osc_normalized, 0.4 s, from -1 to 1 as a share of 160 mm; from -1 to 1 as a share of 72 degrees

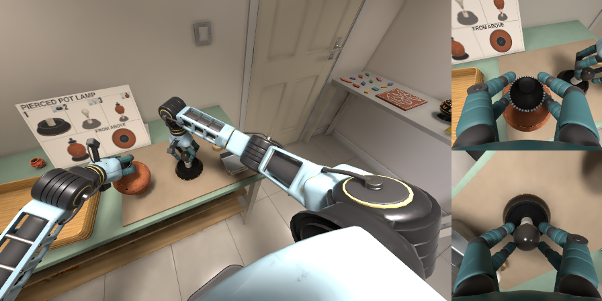R 577 -144 107, 0 0 -100, 71 71 0, 36, tips 18 -26 131, 19 26 131, -19 26 131, -19 -27 131. L 584 64 197, 71 -33 -62, -42 -91 0, 32, tips 19 24 131, 19 -24 131, -19 -28 132, -19 28 132. Base. Camera 121 -43 629, 55 -37 -75, -55 -83 0

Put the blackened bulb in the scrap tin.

[0.000, 0.000, 0.000, 0.000, 0.000, 0.000, 0.52, 0.000, 0.031, 0.000, 0.000, -0.021, 0.000, 0.000, -0.037, 0.000, 0.000, 0.026, 0.000, 0.000, 0.000, 0.000, 0.000, 0.000, 0.000, 0.42, 0.000, 0.000, 0.000, 0.000, 0.000, 0.000, 0.000, 0.000, 0.000, 0.000, 0.000, 0.000, 0.000, 0.000, 0.000]
